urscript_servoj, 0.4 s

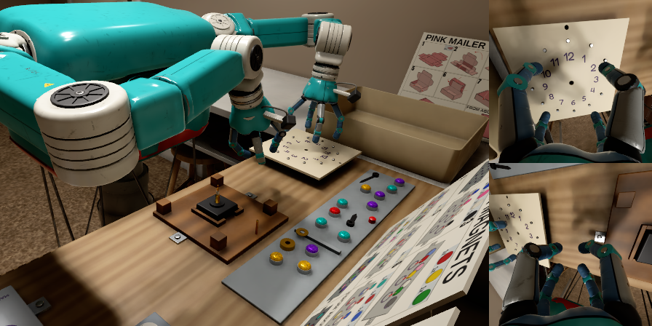R joints 89 27 -64 109 -96 76 59, 361 71 95, 2 40 -92, -76 -59 -28, 37, tips 0 -25 123, 25 0 123, 0 25 123, -25 0 123. L joints 66 80 -50 127 -79 86 8, 373 279 80, -1 -14 -99, 58 -81 11, 106, tips 0 60 123, 59 0 123, 0 -59 123, -60 0 123. Torso joints 308. Base. Camera 735 -515 419, -51 73 -46, 80 60 6
servoj([1.5592, 0.4697, -1.1181, 1.9083, -1.6696, 1.3207, 1.0354]) # right
rq_move(180) # right
set_thumb([0.000, -0.025, 0.123]) # right
set_index([0.025, 0.000, 0.123]) # right
set_middle([0.000, 0.025, 0.123]) # right
set_ring([-0.025, 0.000, 0.123]) # right
servoj([1.1562, 1.4040, -0.8777, 2.2208, -1.3857, 1.5073, 0.1316]) # left
rq_move(41) # left
set_thumb([0.000, 0.060, 0.123]) # left
set_index([0.059, 0.000, 0.123]) # left
set_middle([0.000, -0.059, 0.123]) # left
set_ring([-0.060, 0.000, 0.123]) # left
set_torso([0.308])
set_base([0.000, 0.000, 0.0000])

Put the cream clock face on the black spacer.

servoj([1.6160, 0.2005, -1.1804, 1.6198, -1.7384, 1.2672, 1.0227]) # right
rq_move(179) # right
set_thumb([0.000, -0.026, 0.123]) # right
set_middle([0.000, 0.026, 0.123]) # right
servoj([1.0167, 1.5749, -0.8503, 2.1690, -1.3486, 1.4061, -0.0368]) # left
set_index([0.060, 0.000, 0.123]) # left
set_ring([-0.060, 0.000, 0.124]) # left
set_base([0.000, 0.000, -0.0005])
